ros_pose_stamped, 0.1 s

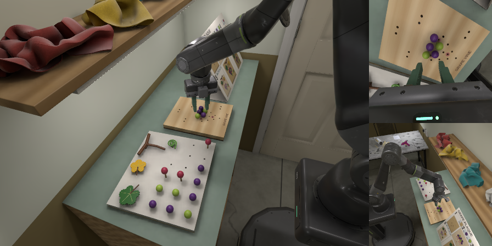R 549 -178 90, 0 0 -100, -85 -53 0, 36. Base. Camera 356 394 583, 31 -66 -69, -93 -37 -6
pose: {position: {x: 0.5491, y: -0.1780, z: 0.0898}, orientation: {x: 0.874, y: -0.485, z: 0.000, w: 0.001}}
gripper: {position: 0.0363}
base: {forward: 0.0000, left: 0.0000, turn_left: 0.000}

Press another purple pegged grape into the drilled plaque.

pose: {position: {x: 0.5306, y: -0.1232, z: 0.0901}, orientation: {x: 0.877, y: -0.481, z: -0.001, w: -0.002}}
base: {forward: -0.0001, left: -0.0001, turn_left: 0.000}
